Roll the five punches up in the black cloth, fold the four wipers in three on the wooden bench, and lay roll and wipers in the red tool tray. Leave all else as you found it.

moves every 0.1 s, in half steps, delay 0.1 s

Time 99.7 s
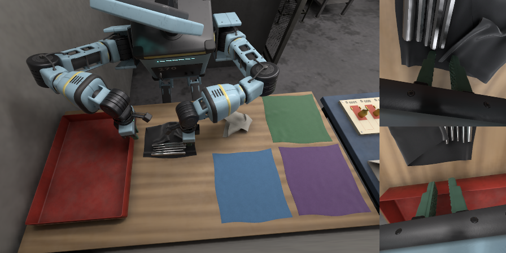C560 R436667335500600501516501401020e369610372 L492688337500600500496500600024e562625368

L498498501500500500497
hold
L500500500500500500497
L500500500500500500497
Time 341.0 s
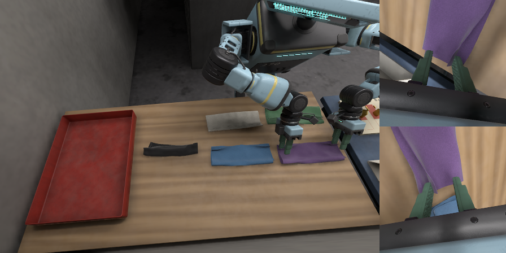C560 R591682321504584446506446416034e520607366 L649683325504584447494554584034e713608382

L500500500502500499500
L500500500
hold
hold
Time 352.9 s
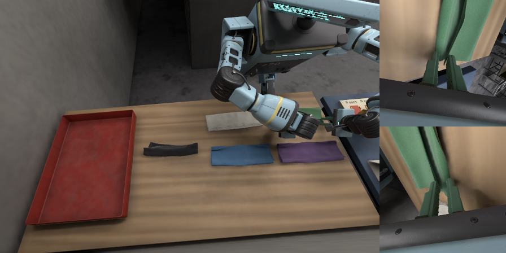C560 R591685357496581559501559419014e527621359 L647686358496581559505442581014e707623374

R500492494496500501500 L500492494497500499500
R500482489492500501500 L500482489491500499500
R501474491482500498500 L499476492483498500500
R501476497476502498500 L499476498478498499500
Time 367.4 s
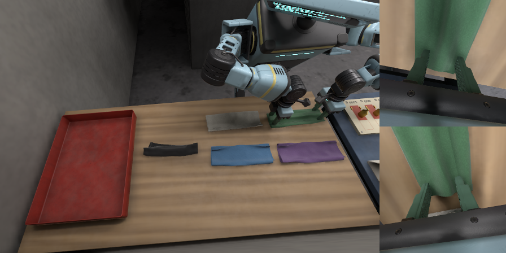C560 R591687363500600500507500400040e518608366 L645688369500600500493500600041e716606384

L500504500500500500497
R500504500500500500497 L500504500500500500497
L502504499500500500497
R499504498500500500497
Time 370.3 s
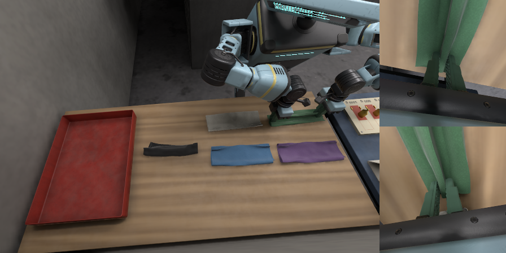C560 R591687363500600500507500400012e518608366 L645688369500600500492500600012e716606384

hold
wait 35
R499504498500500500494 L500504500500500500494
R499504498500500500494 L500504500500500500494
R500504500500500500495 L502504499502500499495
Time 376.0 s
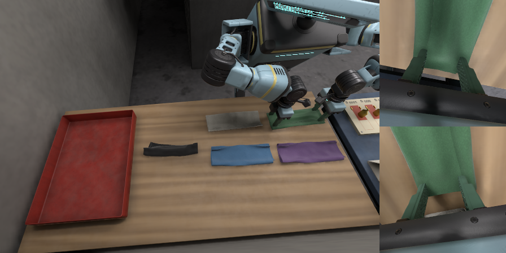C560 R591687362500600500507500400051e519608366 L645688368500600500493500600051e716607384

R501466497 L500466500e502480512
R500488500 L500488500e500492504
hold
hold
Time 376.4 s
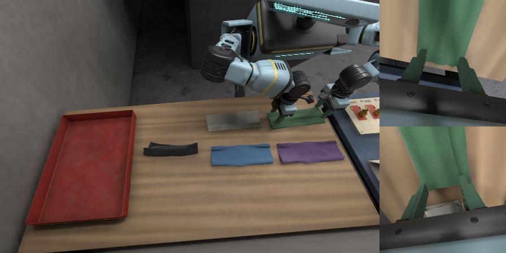C560 R591681362500600500508500400051e518606367 L645682368500600500493500600052e717603386

hold
R499500498 L500500500
L501500497 B498500500
R500500496 L500500494 B497500500
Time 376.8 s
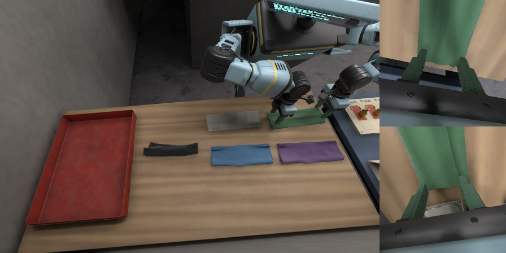C560 R591681362500600500507500400051e518606367 L645682368500600500493500600052e717603386

R500500494 L500500494 B497500500
R501500491 L500500494 B496500500
R500502489 L500502489 B495500500
R500500489 L500500489 B494500500
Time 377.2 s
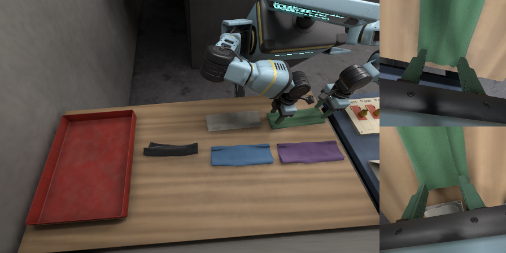C560 R591681362500600500507500400051e517606368 L645682368500600500493500600052e716604387

R500500487 L501500487 B493501500
R501500487 L501500485 B493501500
R503500484 L500500483 B492500500
R501500480e502498499 L499500481 B491500500
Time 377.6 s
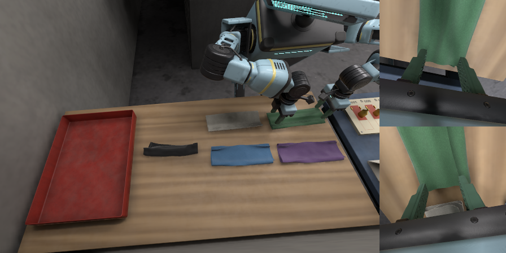C560 R592681362500600500507500400051e518607371 L646682368500600500493500600052e716604390

R499500481e502498499 L499500481 B490500500
R501500480e504500499 L501500480 B489501500
R501500478 L502500478 B488501500
R502500476 L502500476 B488501500
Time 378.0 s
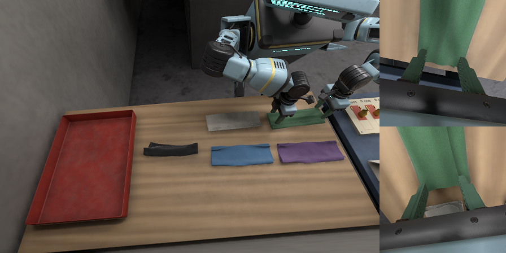C560 R591681362500600500507500400051e518607375 L646682368500600500493500600052e715605393

R501500474 L501498474 B488500500
R500500472 L501500474 B487500500
R500500472 L500500472 B486500500
R501500474 L500500472e489498493 B485501500
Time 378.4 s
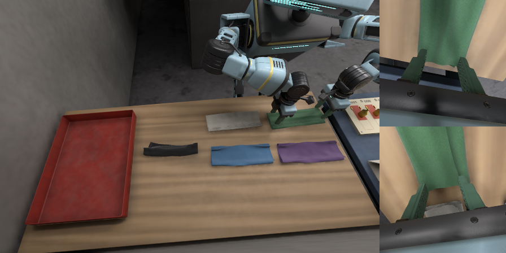C560 R591681362500600500507500400051e519608380 L645682368500600500493500600052e714607397

R502500471 L500500472 B485501500
R502500470 L502500470 B485501500
R501502468 L501502468 B484501501
R501500468 L501500468 B484500501
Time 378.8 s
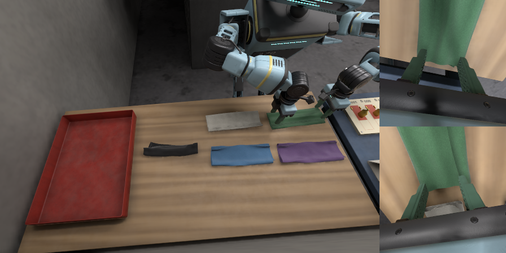C560 R591681362500600500508500400051e520609385 L646682368500600500493500600052e712607402

R502498470 L502498470 B484500500
R501500468 L501498468 B483501500
R502502465 L502500465 B483501500
R503500467 L503500467 B483501500
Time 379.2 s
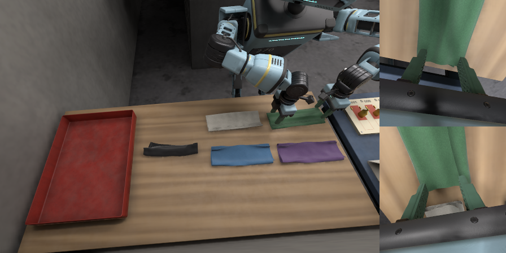C560 R591682362500600500508500400051e522611391 L646682368500600500492500600052e709609408

R500500466 L501500468 B483501500
R500500466 L500500466 B483501500
R503500467 L502500465 B483500500
R503500467e518500496 L502500465 B483500500
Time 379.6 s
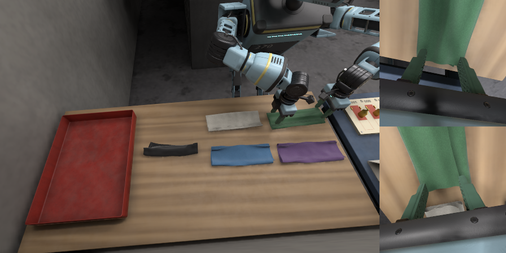C560 R592681362500600500508500400051e525613397 L646682368500600500493500600052e706611413

R500500466 L500500466 B483501500
R500500466 L501500468e482502492 B483501500
R503500467 L503500469 B483501500
R501500468 L501500468 B484501500
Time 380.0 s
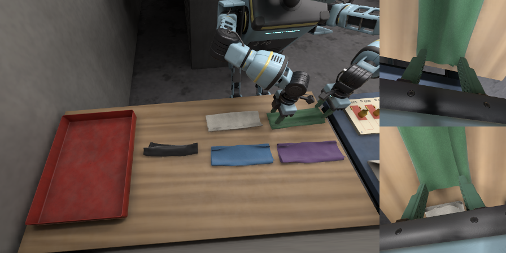C560 R591681362500600500508500400051e528614403 L646682369500600500492500600052e702612419

R502500470 L499500468 B484501500
R501500468 L501500468 B484500500
R502500470 L502500470 B485500500
R500500472 L502500471 B485501500
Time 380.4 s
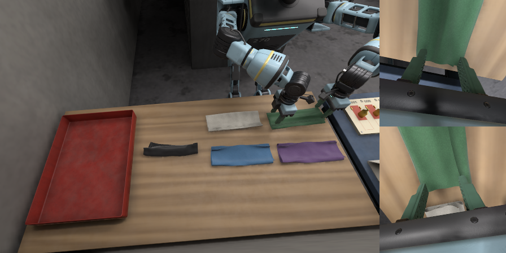C560 R591681362500600500508500400051e532616409 L646682369500600500492500600052e698614424

R502502471 L502500471 B485501500
R502500471 L503500473 B486501500
R500498472 L501500474 B487500500
R501500474 L499502475 B487500500
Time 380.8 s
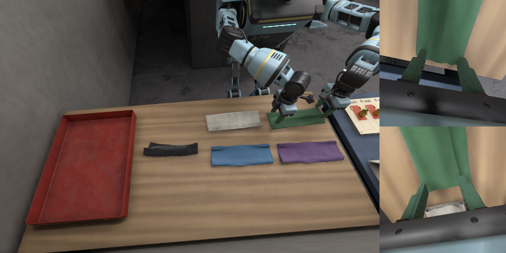C560 R591681362500600500508500400051e536618415 L646682369500600500492500600052e694616428

R500502477 L499500475 B488500501
R501500478 L500498477 B489501500
R503500480 L502500478 B489501500
R501500480 L501502480 B490501500
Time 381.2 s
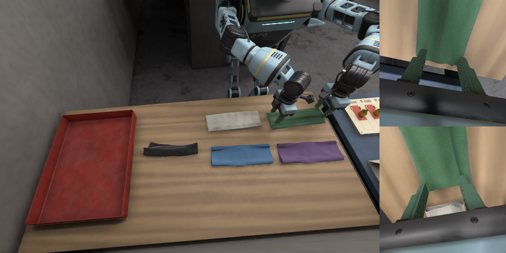C560 R591681363500600500508500400051e540620419 L646682369500600500492500600052e689618432

R502500482 L500500483 B491500500
R500500483 L500498483 B491500500
R500502483 L501500485 B492500500
R501500487 L501500487 B493500500
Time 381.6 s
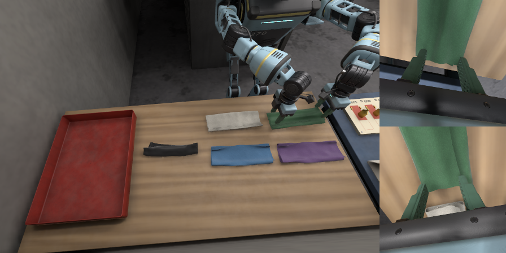C560 R591681363501600500508500400051e544622423 L646682369500600500492500600052e685620435

R500500489 L501502487 B494500500
R500500489 L500502489 B495500500
R501500491 L499500492 B496501500
R500500494 L502498493 B497501500
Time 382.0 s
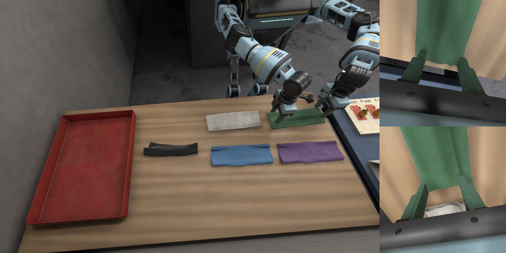C560 R591681363501600500508500400051e547623425 L646682369500600500492500600052e682622437

R500500496 L500500496 B498500500
hold
R499502498 B499500500
hold
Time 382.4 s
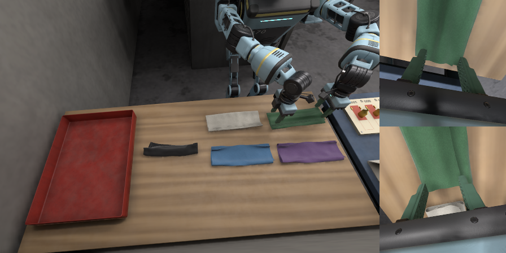C560 R591681363501600500508500400051e548624426 L646682369500600500492500600052e681622438

L502500499
hold
hold
hold
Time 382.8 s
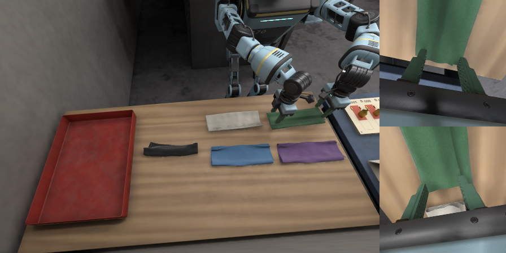C560 R592681363501600500508500400051e548624426 L646682369500600500492500600052e681622438

hold
R502504499500500500464 L499504498500500500464
R503510497 L499510498
R503516497 L499516496
R505518496 L498520494
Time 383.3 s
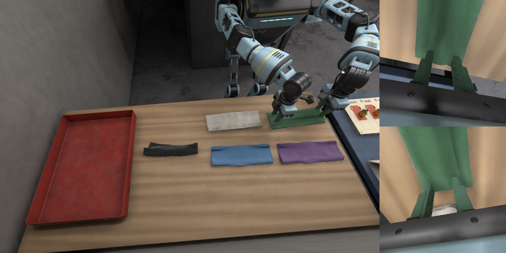C560 R592683363501600500508500400023e549624426 L646684369500600500492500600024e681623438

R505520496 L496522495
R505520496 L499520496
R503516497 L499516496
R504510499 L499510498
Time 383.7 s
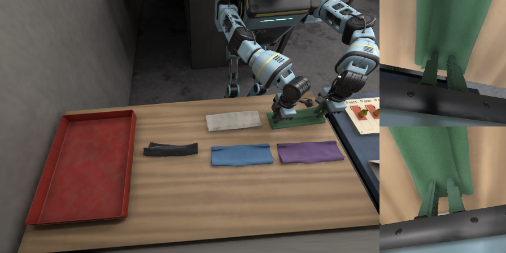C560 R593687362501600500508500400015e551627426 L645688368500600500492500600016e679626437

L499504498
L499504498
hold
hold
R499504509 L499504509
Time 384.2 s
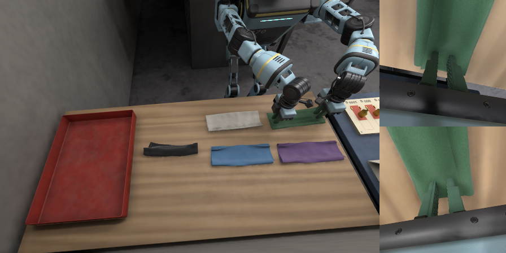C560 R593687362500600500508500400015e552628426 L645689368500600500492500600016e678626437

R499504520500500500500 L497504520
R497504531 L497504531
R496504540 L495504538
R493504545 L494504541
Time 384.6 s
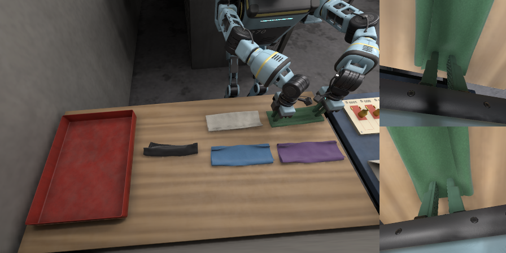C560 R593687365500600500508500400015e546626426 L645689371500600500492500600016e683624438

R493504545 L494504543
R495506544 L496504542
R494504543 L496504540
R495504534 L497504531
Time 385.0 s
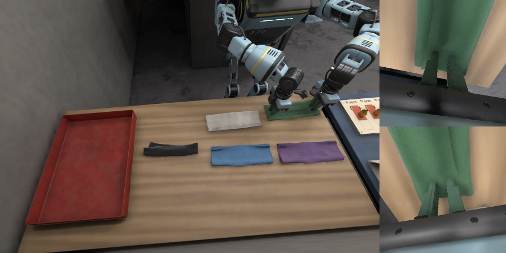C560 R592687375500600499508499400015e537622427 L643689380500600499492501600016e691621440

R496506523 L498504522
R498506511
L500504504
hold
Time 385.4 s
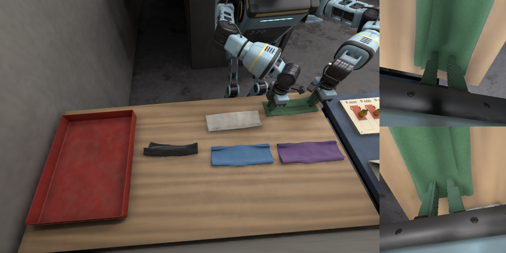C560 R591687379500600499507499400015e532621428 L643689385500600499492501600016e694619441

hold
R499504513 L500504511
R498504524 L498504522
R495506534 L497504533
R494504541e477486508 L497504537e515484507
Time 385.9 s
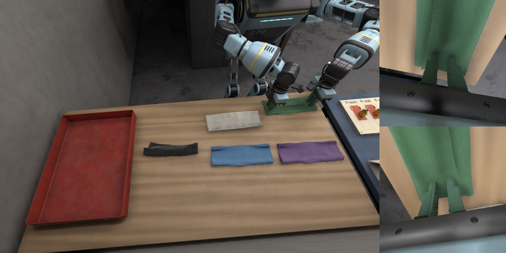C560 R591687382500600500508500400015e531620428 L643689387500600500492500600016e695619442

R495504544 L496504540
R495506544 L496504542
R495504544 L496504542
R494504543 L496504542
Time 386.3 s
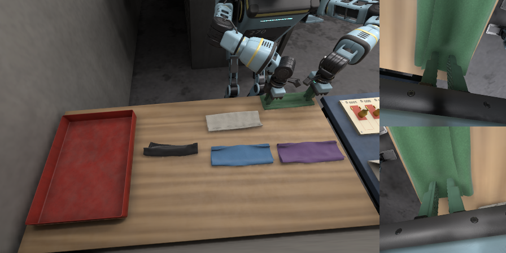C560 R590687391500600499508499400015e526617430 L642688395500600499492501600016e699616444

R495506534 L497504533
R498504522 L499504522
R498504511 L500504511
hold
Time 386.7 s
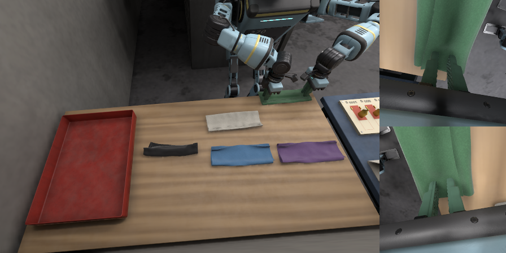C560 R589687397500600499507499400015e522616431 L641688402500600499492501600016e702614445

hold
R499502503 L501502502
R501492502 L501490502
R501480502 L501478502
R500482500 L500482500
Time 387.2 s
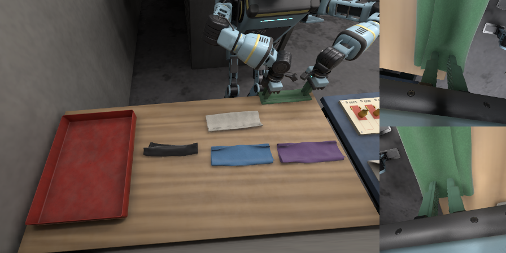C560 R589687398500600500508500400015e522616431 L641688402500600500492500600016e702614446

hold
L500500500
hold
R500500500500500500540 L500500500500500500540
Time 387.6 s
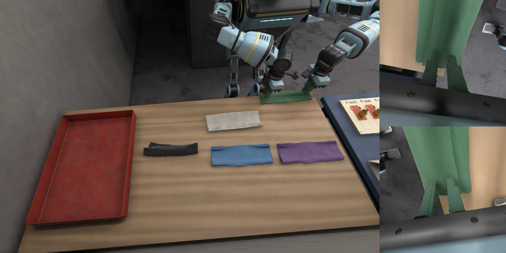C560 R589684398500600500508500400015e522615432 L641685402500600500492500600016e702613446

R499496503496500500540 L501496502496500500540
R500492504487500499540 L501492504487500499540
R498484507478500499540 L503486508478500498538
R496478508471500498526e479466518 L502480510471500498500
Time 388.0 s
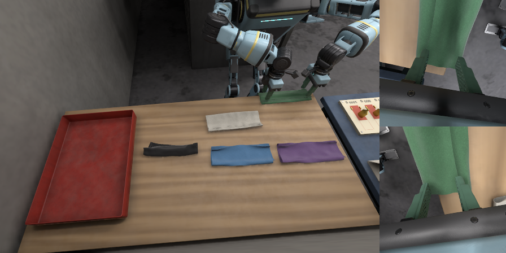C560 R589684398501600495508495400049e521614432 L641685403500600495492505600053e703611447

R495478510467500497500 L502478512467500497500
R496478512467500497500 L503478514467500497500
R497482514467500497500 L503482514467500497500e512468521
R497486516467500497500 L502488516467500497500e510480516
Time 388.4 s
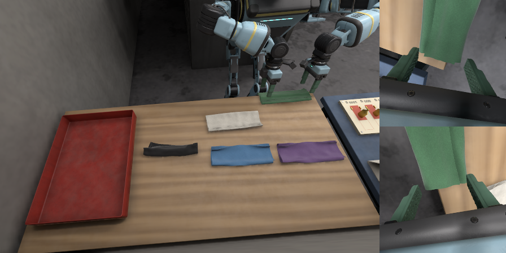C560 R588679401502596472507472404075e516607436 L642680405502596472493528596076e708605452

R498492518467500497500 L499496520467500497500e513502506
R498500522467500497500 L499500522467500497500e509508501
R498504522467500497500e496516495 L499502522467500497500e501506497
R499504522467500497500e500528487 L499504522467500497500e491504493
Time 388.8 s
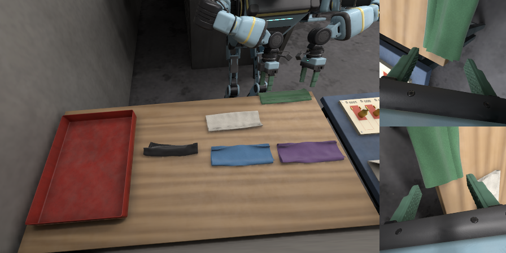C560 R588677405504586448506448415075e514603439 L642679409504585448494552585076e710603454

R500508517470500498500 L498510518470500498500e485506488
R499512515471500498500 L499514513471500498500
R500516511476500498500 L499516509478500498500
R500516504483500500500 L499516503482500498500
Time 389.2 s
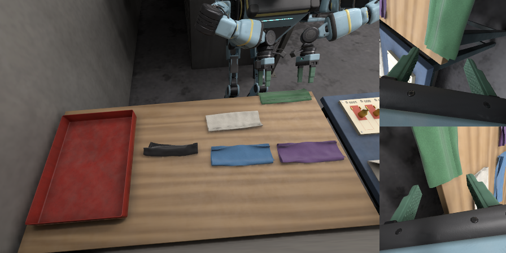C560 R587679409505571430505429429075e516608436 L642680413505571430495571571076e707605451

R500512500489500500500 L498512501489500500500
R500506500 L500506500
hold
hold
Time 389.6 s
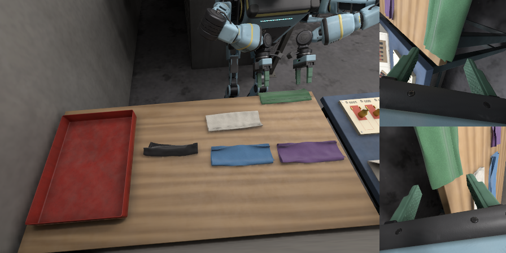C560 R587681409506564423505423436075e518611434 L641683414506564424495577564076e705608449

R501502497 L499502498
R501512485 L501512487
R501524474 L502524476
R501528468 L503528469
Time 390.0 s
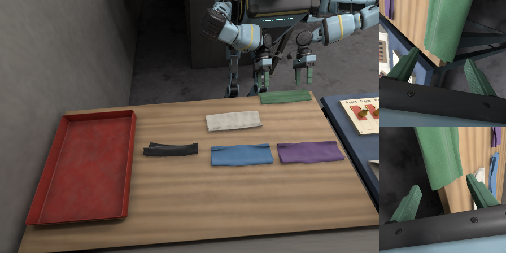C560 R588682408505564423505423436075e518612433 L642684413506564424495577564076e705609448

R502526470e502514495 L502526471
R502516482e503504497 L503516484
L500504496
L500500500
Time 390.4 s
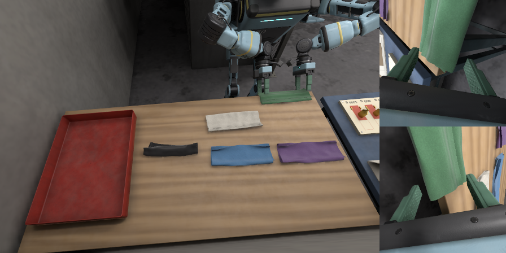C560 R588688402505564424505423436075e519615432 L642689407506565424495576564076e705613447

hold
R500500500500500500494 L500500500500500500494
hold
R500500500500500500494
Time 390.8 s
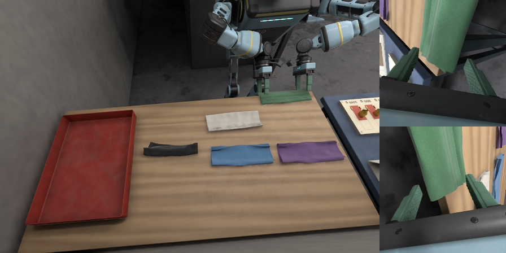C560 R588688402505564424505423436069e519615432 L642689407506564424495576564076e705613447

L500500500500500500494
R500500500500500500494
L500500500500500500494
R500500500500500500494
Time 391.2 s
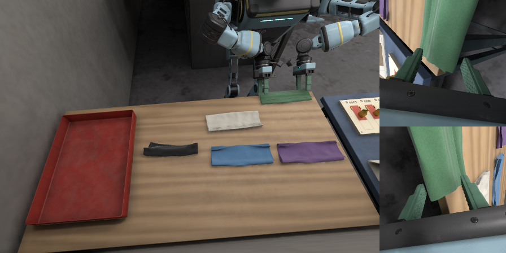C560 R588688402505564424505423436057e519615432 L642689407506564424495576564064e705613447

L500500500500500500494
R500500500500500500494
L500500500500500500494
R500500500500500500494
